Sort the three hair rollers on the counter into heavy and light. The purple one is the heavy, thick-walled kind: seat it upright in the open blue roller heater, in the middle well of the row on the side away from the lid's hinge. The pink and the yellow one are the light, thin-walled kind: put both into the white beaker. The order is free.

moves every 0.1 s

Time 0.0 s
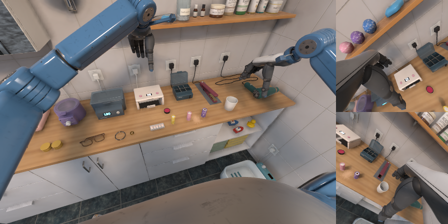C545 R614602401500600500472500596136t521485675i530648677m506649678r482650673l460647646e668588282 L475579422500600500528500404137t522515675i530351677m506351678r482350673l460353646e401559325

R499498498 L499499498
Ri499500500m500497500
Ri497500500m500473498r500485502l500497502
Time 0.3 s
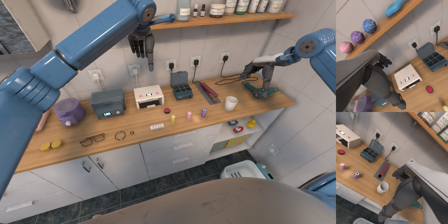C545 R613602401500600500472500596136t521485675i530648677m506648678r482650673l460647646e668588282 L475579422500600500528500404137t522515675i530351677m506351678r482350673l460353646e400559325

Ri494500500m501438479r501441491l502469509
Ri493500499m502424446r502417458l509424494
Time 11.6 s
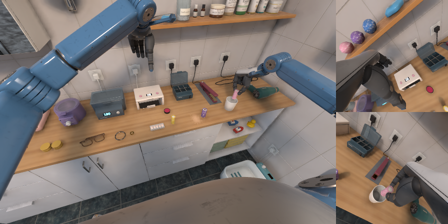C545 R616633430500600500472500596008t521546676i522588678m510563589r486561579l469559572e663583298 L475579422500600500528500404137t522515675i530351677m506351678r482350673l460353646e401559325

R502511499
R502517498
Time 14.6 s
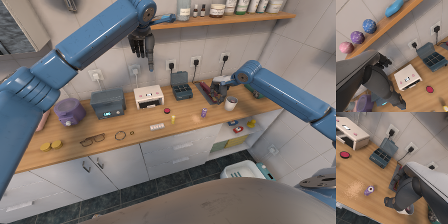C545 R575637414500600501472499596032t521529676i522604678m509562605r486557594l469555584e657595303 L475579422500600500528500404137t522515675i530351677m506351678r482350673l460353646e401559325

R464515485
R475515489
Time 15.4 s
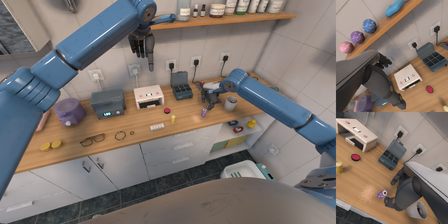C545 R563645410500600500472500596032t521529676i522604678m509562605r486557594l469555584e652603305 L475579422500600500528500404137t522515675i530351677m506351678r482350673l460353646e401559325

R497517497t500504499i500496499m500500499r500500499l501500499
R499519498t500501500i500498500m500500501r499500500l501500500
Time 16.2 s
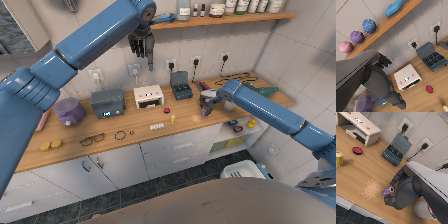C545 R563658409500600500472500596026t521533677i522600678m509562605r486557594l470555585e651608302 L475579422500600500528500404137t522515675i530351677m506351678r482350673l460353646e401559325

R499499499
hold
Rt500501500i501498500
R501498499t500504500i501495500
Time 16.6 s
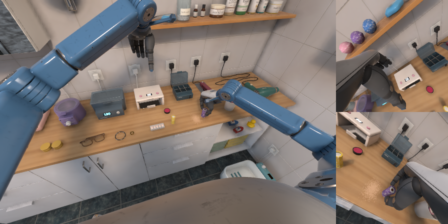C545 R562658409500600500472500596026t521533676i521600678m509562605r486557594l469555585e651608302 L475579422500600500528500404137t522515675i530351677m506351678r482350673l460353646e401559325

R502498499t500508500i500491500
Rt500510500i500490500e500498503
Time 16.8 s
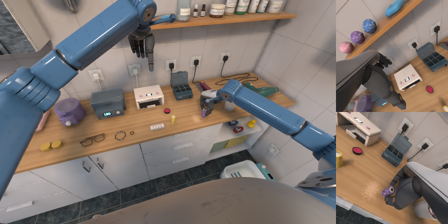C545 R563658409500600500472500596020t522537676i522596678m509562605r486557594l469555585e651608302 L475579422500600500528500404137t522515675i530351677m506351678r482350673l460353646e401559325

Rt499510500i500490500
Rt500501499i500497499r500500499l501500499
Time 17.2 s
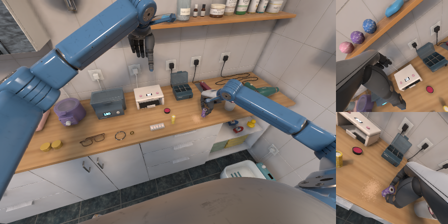C545 R563658409500600500472500596014t521541676i522590678m509562605r486557593l470556584e652607302 L475579422500600500528500404137t522515675i530351677m506351678r482350673l460353646e401559325

Rt501511497m500500495r500500496l501501496
Rt501512497m500500495r500500496l501501496
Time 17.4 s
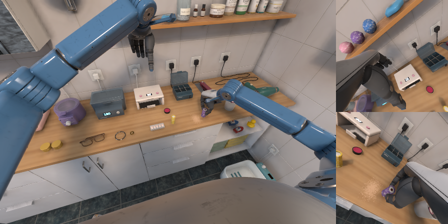C545 R563658409500600500472500596013t522541676i522590677m509561601r486557590l470556581e651607302 L475579422500600500528500404137t522515675i530351677m506351678r482350673l460353646e401559325

Rm500500495r500500496l501501497
Rm500500496r500501496l500501497
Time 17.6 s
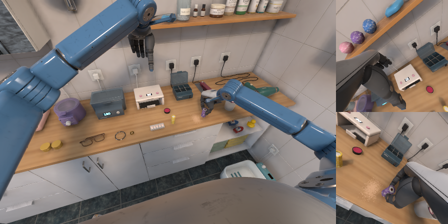C545 R563658409500600500472500596013t522542676i522590677m509562598r486557587l470557579e651607302 L475579422500600500528500404137t522515675i530351677m506351678r482350673l460353646e401559325

Rm500500496r499501496l500500497
Rm500500496r499501496l500501497
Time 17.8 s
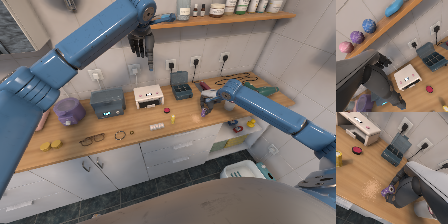C545 R563658409500600500472500596013t522542676i522590677m509562595r486558585l470558577e651607302 L475579422500600500528500404137t522515675i530351677m506351678r482350673l460353646e401559325

R500497499
R500491499m500501496r500501497l500501497
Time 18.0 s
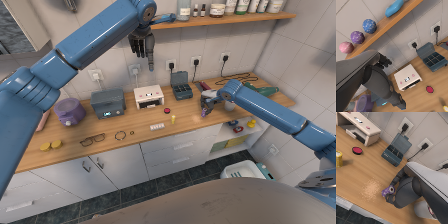C545 R563658409500600500472500596013t522542676i522590677m510562593r486558583l469558575e652607302 L475579422500600500528500404137t522515675i530351677m506351678r482350673l460353646e401559325

R499482499
R499468499
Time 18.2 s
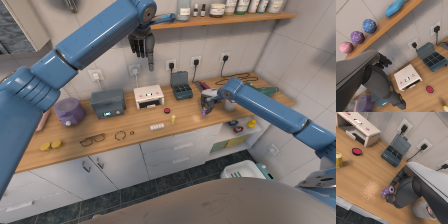C545 R563655409500600500472500596013t522542676i522590677m510563590r486559581l469559573e652606302 L475579422500600500528500404137t522515675i530351677m506351678r482350673l460353646e401559325

R498456500m500501499r500502498l500501499
R495450505500499500500
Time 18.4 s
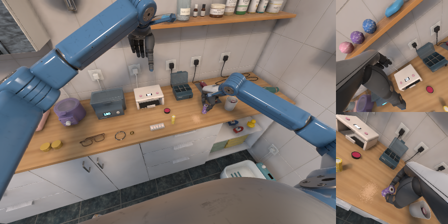C545 R563647409500600501472499596013t522542676i522590677m510563590r486559580l469559573e652603304 L475579422500600500528500404137t522515675i530351677m506351678r482350673l460353646e401559325

R491450513499498500500
R485457524499496500500
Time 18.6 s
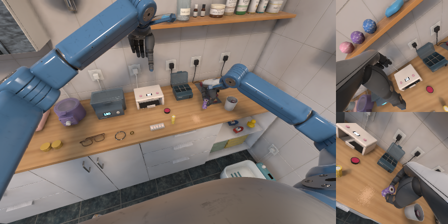C545 R562637412500600500471499596013t522542676i522590677m510564589r486560579l469560572e650602309 L475579422500600500528500404137t522515675i530351677m506351678r482350673l460353646e401559326

R479467534499496500500
R474481541500495500500
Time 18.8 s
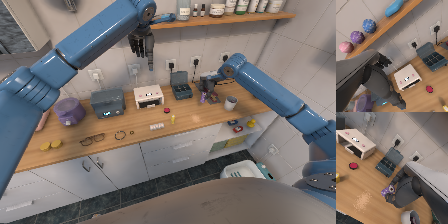C545 R558630419500600499468501595013t522542676i522590677m510564589r486560579l469560572e644603316 L475579422500600500528500404137t522515675i530351677m506351678r482350673l460353646e401559326

R472489544501495500500
R472495544501495500500
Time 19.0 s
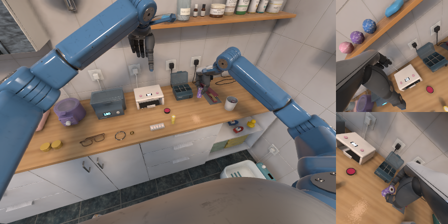C545 R553628428500600499465501594013t522542676i522590677m510564589r486560579l469560572e635605324 L475579422500600500528500404137t522515675i530351677m506351678r482350673l460353646e401559325

R472497544502496500500
R472499545502496500500
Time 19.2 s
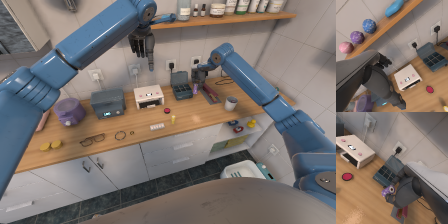C545 R547627437500600498461502592013t522542676i522590677m510564589r486560579l469560572e627606332 L475579422500600500528500404137t522515675i530351677m506351678r482350673l460353646e401559325

R472501545502496500500
R473505545502497500500
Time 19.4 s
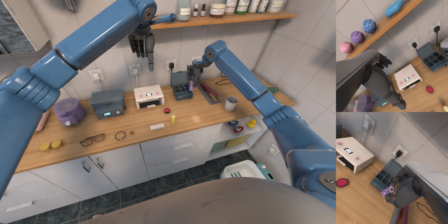C545 R542628447500600497458502591013t522542676i522590677m510564589r486560579l469560572e618605339 L475579421500600500528500404137t522515675i530351677m506351678r482350673l460353646e401559325

R474510543503497500500
R478518536
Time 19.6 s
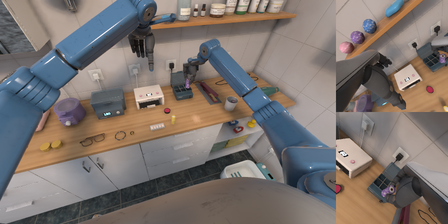C545 R537630456500600497456502590013t522542676i522590677m510564589r486560579l469560572e609604344 L475579421500600500528500404137t522515675i530351677m506351678r482350673l460353646e401559325

R482523528
R489524517
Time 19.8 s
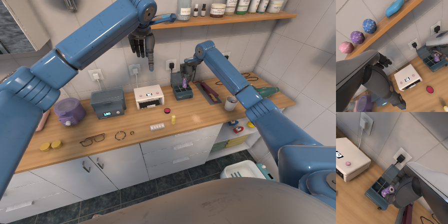C545 R533634462500600498456502590013t522542676i522590677m510564589r486560579l469560572e603604347 L475579421500600500528500404137t522515675i530351677m506351678r482350673l460353646e401558325

R494519508503500500500
R499511501
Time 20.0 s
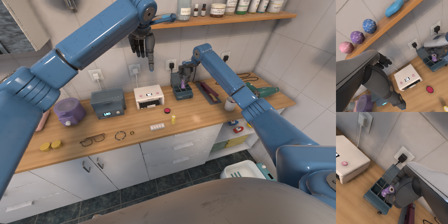C545 R531638465500600498455501590013t522542676i522590677m510564589r486560579l469560572e600605347 L475579421500600500528500404137t522515675i530351677m506351678r482350673l460353646e402558325

hold
hold
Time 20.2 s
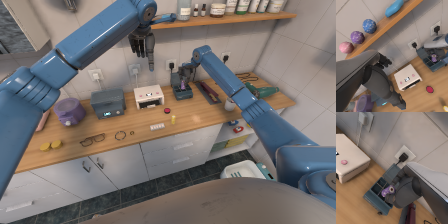C545 R531640465500600499455501589013t522542676i522590677m510564589r486560579l469560572e600606347 L475579421500600500528500404137t522515675i530351677m506351678r482350673l460353646e401558325

hold
R500500499
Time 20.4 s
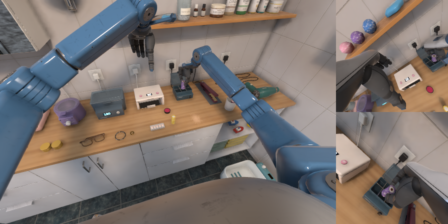C545 R531640465500600500455500590013t522542676i522590677m510564589r486560579l469560572e601606347 L475579421500600500528500404137t522515675i530351677m506351678r482350673l460353646e401558325

R501501499
R502502498
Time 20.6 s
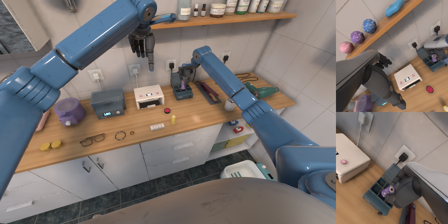C545 R532640465500600500456500590013t522542676i522590677m510564589r486560579l469560572e601607346 L475579421500600500528500404137t522515675i530351677m506351678r482350673l460353646e401559325

R502503497
R501504497
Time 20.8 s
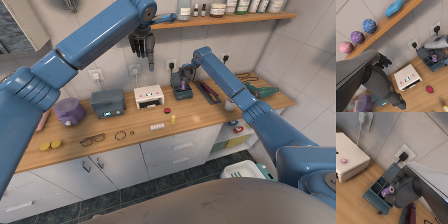C545 R532641465500600500456500590013t522542676i522590677m510564589r486560579l469560572e601607346 L475579421500600500528500404137t522515675i530351677m506351678r482350673l460353646e401559325

R500505498
R500505499
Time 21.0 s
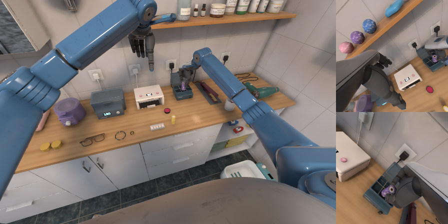C545 R532642465500600500456500590013t522542676i522590677m510564589r486560579l469560572e601608346 L475579421500600500528500404137t522515675i530351677m506351678r482350673l460353646e401559325

R499505499
R499504498
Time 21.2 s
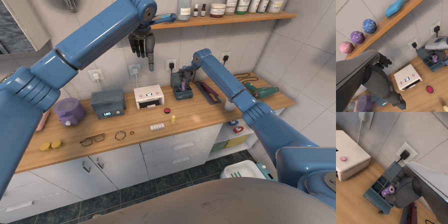C545 R532644465500600500456500590013t522542676i522590677m510564589r486560579l469560572e601608345 L475579421500600500528500404137t522515675i530351677m506351678r482350673l460353646e401559325

R499504498
R500503498
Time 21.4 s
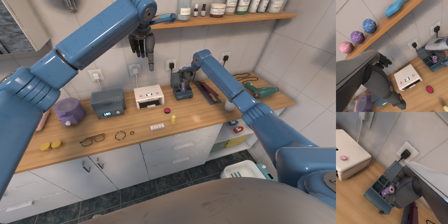C545 R532645465500600500456500590013t522542676i522590677m510564589r486560579l469560572e601609345 L475579421500600500528500404137t522515675i530351677m506351678r482350673l460353646e401559325

R499504499
R499504499
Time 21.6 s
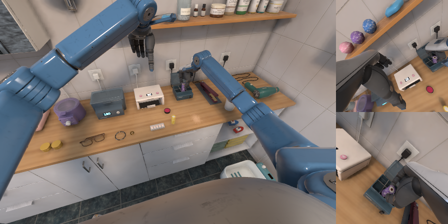C545 R532646465500600500456500590013t522542676i522590677m510564589r486560579l469560572e601609345 L475579421500600500528500404137t522515675i530351677m506351678r482350673l460353646e401559325

R499504498
R500504498
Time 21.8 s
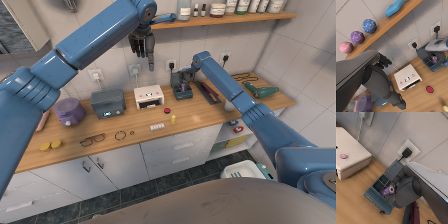C545 R532647465500600500456500590013t522542676i522590677m510564589r486560579l469560572e601609345 L475579421500600500528500404137t522515675i530351677m506351678r482350673l460353646e401559325

R499504498
R499504499
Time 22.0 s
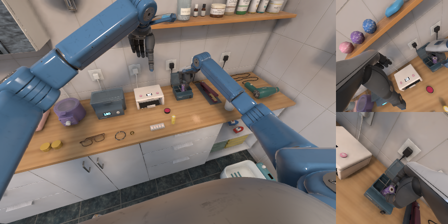C545 R532649465500600500456500590013t522542676i522590677m510564589r486560579l469560572e601610344 L475579421500600500528500404137t522515675i530351677m506351678r482350673l460353646e401559325

R499503499
R500502498
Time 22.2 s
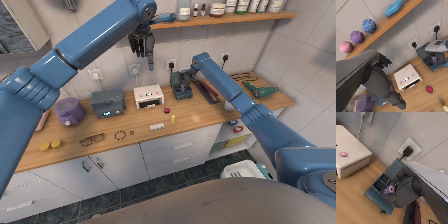C545 R532650465500600500456500590013t522542676i522590677m510564589r486560579l469560572e601610344 L475579421500600500528500404137t522515675i530351677m506351678r482350673l460353646e401559325

hold
hold
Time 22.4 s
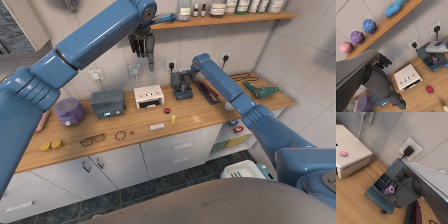C545 R532650464500600500456500590013t522542676i522590677m510564589r486560579l469560572e601611344 L475579421500600500528500404137t522515675i530351677m506351678r482350673l460353646e401559325

R499498499
hold
Rt501506499i500495499
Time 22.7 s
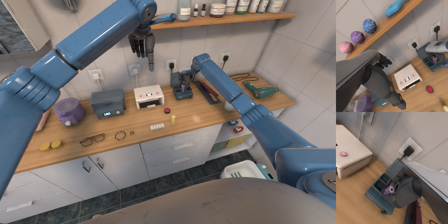C545 R532650465500600500456500590013t522542676i522590677m510564589r486560579l469560572e601611344 L475579421500600500528500404137t522515675i530351677m506351678r482350673l460353646e401559325

R500499499t499500500i500499500
Rt500499500i500501500
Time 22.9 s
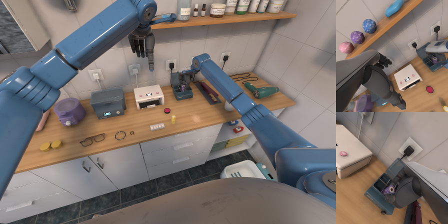C545 R532650465500600500456500590015t521541676i522591678m510564589r486560579l469560572e601611344 L475579421500600500528500404137t522515675i530351677m506351678r482350673l460353646e401559325

R499500498
R499500498t500499500i500501500
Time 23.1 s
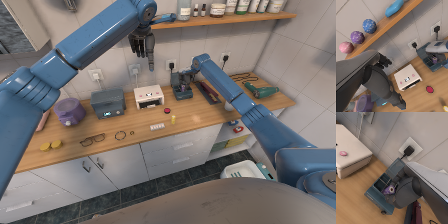C545 R532651465500600500456500590016t522540676i522592678m510564589r486560579l469560572e601611344 L475579421500600500528500404137t522515675i530351677m506351678r482350673l460353646e401559325

R499500498i500501500
R500494499t500495500i500505500m500500501r500500501l500500501
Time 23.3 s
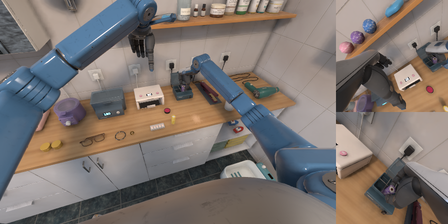C545 R532651465500600500456500590017t521539676i522593678m510564589r486560579l469560572e601611344 L475579421500600500528500404137t522515675i530351677m506351678r482350673l460353646e401559325

R500484499t500491500i500509500m500500503r500496504l500500504
R498472493t500491500i500509500m500497510r500497509l501497507
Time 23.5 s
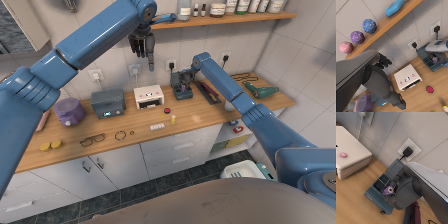C545 R532647465500600500456500590026t521533676i522599678m510563591r486558582l468560575e601610344 L475579421500600500528500404137t522515675i530351677m506351678r482350673l460353646e401559325

R494464482i500506500m499497511r500499506l501496508e506490503
R490467468m499499510r500500504
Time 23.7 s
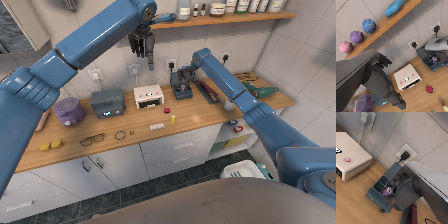C545 R531640460500600501456499590030t521530676i522602678m509560600r486558587l469556580e603609344 L475579421500600500528500404137t522515675i530351677m506351678r482350673l460353646e401559325

R487476456m499501506r500500503l500500502
R484489448l501500503
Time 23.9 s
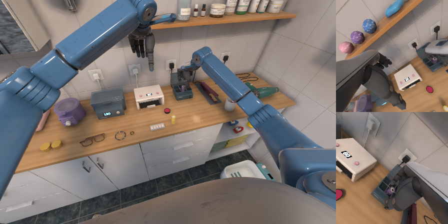C545 R528636451500600502456499590031t521530676i522603678m509561604r486557589l469556581e607609342 L475579421500600500528500404137t522515675i530351677m506351678r482350673l460353646e401559325

R483496446i499500500m500501502r500500503
R483499445r500500503
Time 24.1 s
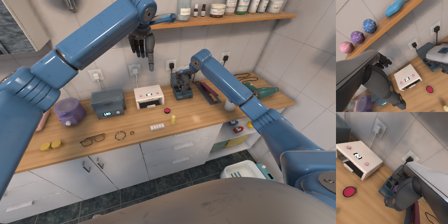C545 R525636440500600502456498590031t521530676i522603678m509562604r486557591l470556584e611612339 L475579421500600500528500404137t522515675i530351677m506351678r482350673l460353646e401559325

R483500445r500500503l500500501
R483499445498500500500m500500501
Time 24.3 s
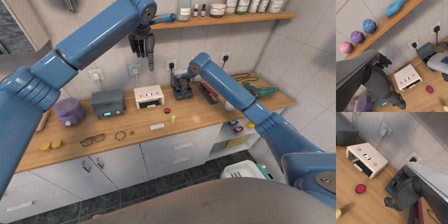C545 R521636429500600502456498590032t521530676i521604678m509562605r486557593l469556584e614614335 L475579422500600500528500404137t522515675i530351677m506351678r482350673l460353646e401559325

R483499445
R482500445
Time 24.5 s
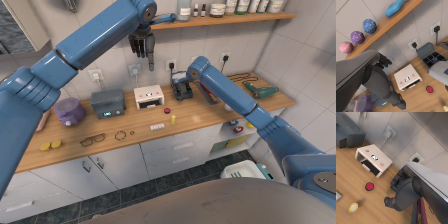C545 R518636419499600502456498590031t521530676i521604678m509561605r486557593l469556584e617616332 L475579422500600500528500404137t522515675i530351677m506351678r482350673l460353646e401559325

R482504446
R483508449e502509491
